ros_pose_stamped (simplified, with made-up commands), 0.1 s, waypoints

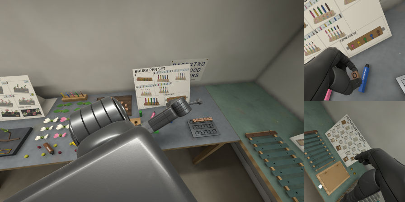R 443 -412 480, 0 0 -100, 100 0 0, 96, tips 15 -12 123, 21 106 124, 4 106 125, -13 107 122, -28 104 102. L 390 322 105, 16 -6 -98, -36 -93 0, 5, tips 15 -32 124, 15 -61 125, 7 -45 63, -10 -42 56, -22 -42 51. Base. Head 57 48. Camera 34 64 671, 36 55 -75, 83 -55 0
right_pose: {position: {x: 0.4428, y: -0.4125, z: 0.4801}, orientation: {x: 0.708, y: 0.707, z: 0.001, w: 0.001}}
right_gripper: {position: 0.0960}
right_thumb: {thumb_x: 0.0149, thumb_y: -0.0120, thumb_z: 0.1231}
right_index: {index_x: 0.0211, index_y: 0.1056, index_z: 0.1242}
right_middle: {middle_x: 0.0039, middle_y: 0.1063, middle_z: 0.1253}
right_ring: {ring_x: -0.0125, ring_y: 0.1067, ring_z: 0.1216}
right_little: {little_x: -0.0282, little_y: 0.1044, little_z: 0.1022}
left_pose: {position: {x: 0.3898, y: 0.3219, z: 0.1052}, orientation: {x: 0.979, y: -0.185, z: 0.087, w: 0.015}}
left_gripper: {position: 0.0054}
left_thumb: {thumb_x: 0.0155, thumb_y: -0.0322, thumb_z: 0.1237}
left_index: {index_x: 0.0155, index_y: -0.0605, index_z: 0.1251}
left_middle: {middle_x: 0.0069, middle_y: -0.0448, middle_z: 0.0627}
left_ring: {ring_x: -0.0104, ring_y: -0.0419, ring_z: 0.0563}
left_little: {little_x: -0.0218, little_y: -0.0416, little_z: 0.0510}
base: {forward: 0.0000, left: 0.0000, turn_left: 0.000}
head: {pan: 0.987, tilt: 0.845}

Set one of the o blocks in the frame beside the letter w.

right_pose: {position: {x: 0.4425, y: -0.4123, z: 0.4804}, orientation: {x: 0.708, y: 0.707, z: 0.000, w: 0.000}}
left_pose: {position: {x: 0.4357, y: 0.2754, z: 0.0961}, orientation: {x: 0.981, y: -0.173, z: 0.088, w: 0.018}}
left_gripper: {position: 0.0000}
left_thumb: {thumb_x: 0.0192, thumb_y: -0.0625, thumb_z: 0.1102}
left_index: {index_x: 0.0221, index_y: -0.0294, index_z: 0.1100}
left_middle: {middle_x: 0.0068, middle_y: -0.0448, middle_z: 0.0626}
left_ring: {ring_x: -0.0097, ring_y: -0.0413, ring_z: 0.0568}
left_little: {little_x: -0.0212, little_y: -0.0409, little_z: 0.0512}
base: {forward: 0.0004, left: -0.0006, turn_left: -0.001}
head: {pan: 0.978, tilt: 0.845}
